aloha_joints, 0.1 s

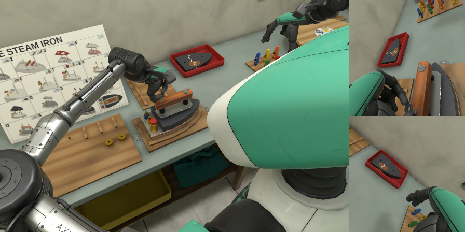R joints 99 112 -57 130 91 -80 32, 381 -419 242, 1 0 -100, 98 -20 1, 96, tips 15 -12 123, 24 106 124, 6 106 125, -10 40 66, -21 40 59. L joints 115 29 -95 96 100 -53 1, 523 -51 149, 0 0 -100, -41 91 0, 4, tips 18 -33 107, 19 -60 108, 6 -44 67, -10 -41 60, -21 -41 54. Torso joints 173. Base. Camera 73 240 655, 53 -40 -75, -63 -78 -2
[2.001, 0.513, -1.653, 1.679, 1.743, -0.931, 0.019, 0.04, 0.018, -0.033, 0.107, 0.019, -0.060, 0.108, 0.006, -0.044, 0.067, -0.010, -0.041, 0.060, -0.021, -0.041, 0.054, 1.726, 1.957, -0.987, 2.269, 1.590, -1.399, 0.558, 1.00, 0.015, -0.012, 0.123, 0.024, 0.106, 0.124, 0.006, 0.106, 0.125, -0.010, 0.040, 0.066, -0.021, 0.040, 0.059, 0.173, 0.000, 0.000, 0.000]

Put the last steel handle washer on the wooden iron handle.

[1.994, 0.514, -1.657, 1.682, 1.734, -0.924, 0.022, 0.00, 0.018, -0.035, 0.105, 0.019, -0.057, 0.106, 0.006, -0.044, 0.067, -0.010, -0.041, 0.059, -0.021, -0.041, 0.054, 1.726, 1.957, -0.987, 2.269, 1.590, -1.399, 0.558, 1.00, 0.015, -0.013, 0.123, 0.024, 0.106, 0.124, 0.006, 0.107, 0.125, -0.010, 0.040, 0.066, -0.021, 0.040, 0.059, 0.173, 0.000, 0.000, 0.000]
